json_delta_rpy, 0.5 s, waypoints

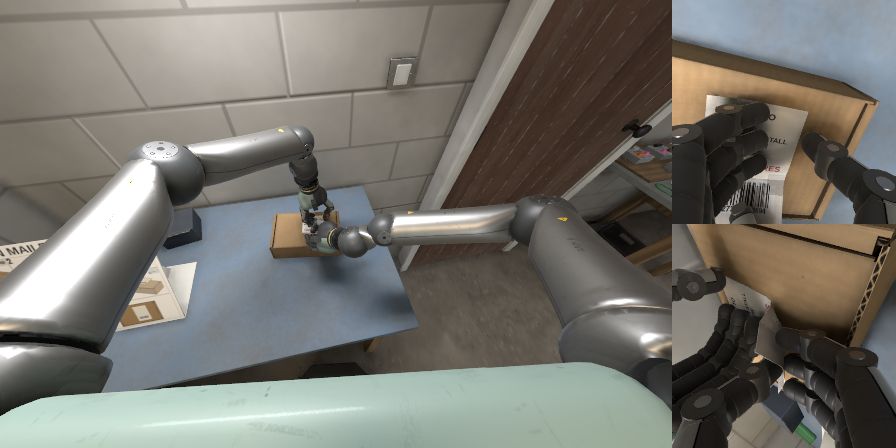R 562 45 100, 59 46 -66, -74 -1 -67, 0, tips 0 -9 145, 23 3 146, 0 6 148, -23 5 146. L 638 29 92, 2 -12 -99, 18 -98 13, 25, tips 0 23 145, 23 -20 145, 0 -20 146, -23 -20 146. Base. Head -3 52. Camera 129 -4 705, 61 -3 -79, -5 -100 0

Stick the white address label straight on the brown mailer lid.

{"right": {"position": {"x": 3.1, "y": 0.4, "z": 11.5}, "rotation": {"roll": 0.2, "pitch": 0.0, "yaw": 0.1}, "grip": 0.02, "thumb": {"thumb_x": 0.0, "thumb_y": -2.5, "thumb_z": 0.0}, "index": {"index_x": 0.0, "index_y": 2.4, "index_z": 0.0}, "middle": {"middle_x": 0.0, "middle_y": 2.1, "middle_z": -0.4}, "ring": {"ring_x": 0.0, "ring_y": 2.3, "ring_z": 0.0}}, "left": {"position": {"x": -1.1, "y": -1.4, "z": -8.2}, "rotation": {"roll": -0.5, "pitch": 0.3, "yaw": -0.7}, "grip": 0.22, "thumb": {"thumb_x": 0.0, "thumb_y": 0.4, "thumb_z": -0.3}, "index": {"index_x": 0.0, "index_y": -3.0, "index_z": 3.0}, "middle": {"middle_x": 0.0, "middle_y": -2.5, "middle_z": 1.5}, "ring": {"ring_x": 0.0, "ring_y": -1.5, "ring_z": 0.7}}, "base": {"forward": 0.1, "left": -0.1, "turn_left": 0.0}, "head": {"pan": -0.2, "tilt": -0.1}}
